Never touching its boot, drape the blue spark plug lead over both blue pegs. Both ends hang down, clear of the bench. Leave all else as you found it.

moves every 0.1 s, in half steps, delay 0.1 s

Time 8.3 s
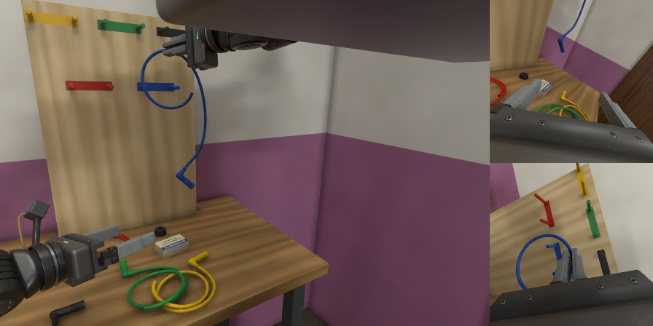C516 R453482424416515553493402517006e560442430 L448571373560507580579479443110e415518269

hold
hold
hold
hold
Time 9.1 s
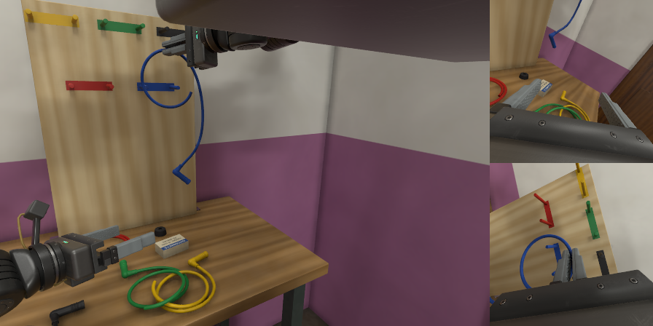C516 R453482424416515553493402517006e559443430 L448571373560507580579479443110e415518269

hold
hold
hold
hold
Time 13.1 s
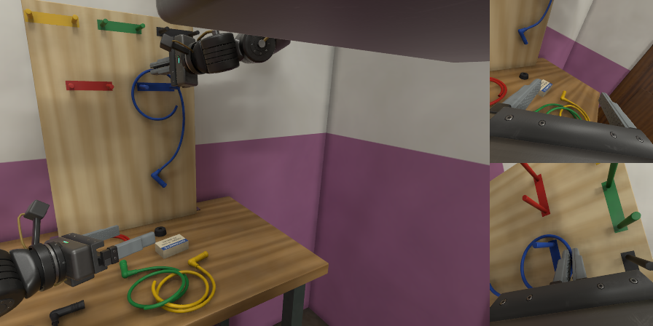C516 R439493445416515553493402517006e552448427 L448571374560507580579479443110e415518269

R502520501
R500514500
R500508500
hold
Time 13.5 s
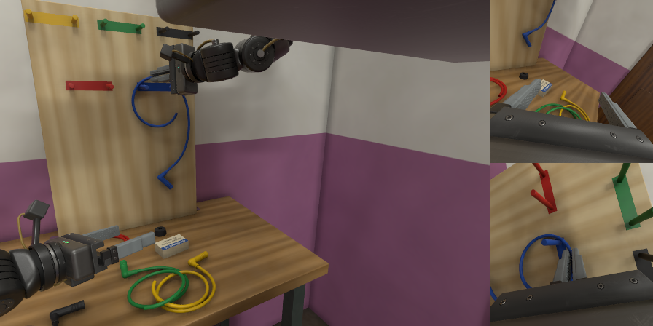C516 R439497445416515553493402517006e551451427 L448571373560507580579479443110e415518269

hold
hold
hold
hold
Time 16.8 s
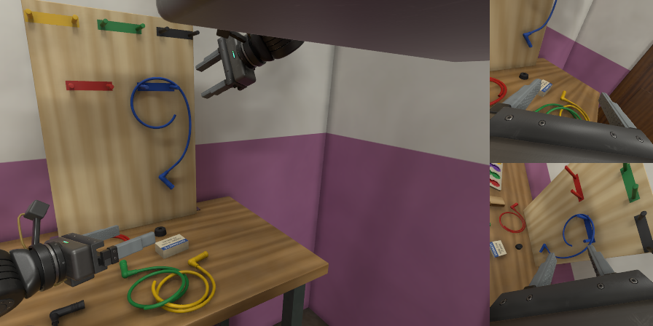C516 R473500426422544544476413544060e576437433 L448571373560507580579479443110e415518269

hold
hold
hold
hold
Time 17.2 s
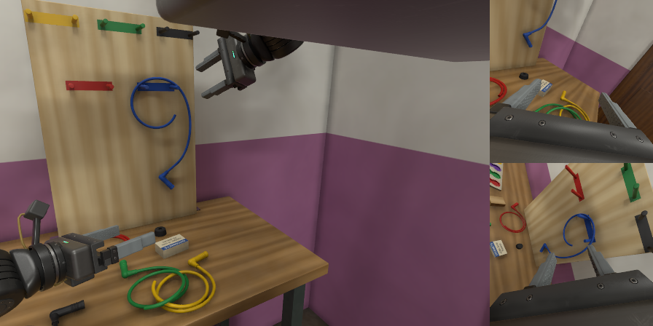C516 R473500426422544544476414544060e576437433 L448571373560507580579479443110e415518269

hold
hold
hold
hold
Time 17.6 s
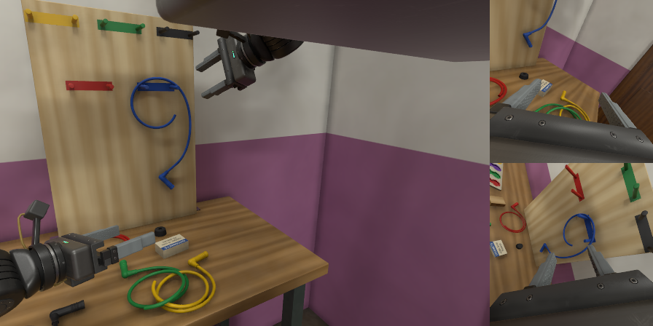C516 R473500426422544544476414544060e576437433 L448571373560507580579479443110e415518269

done
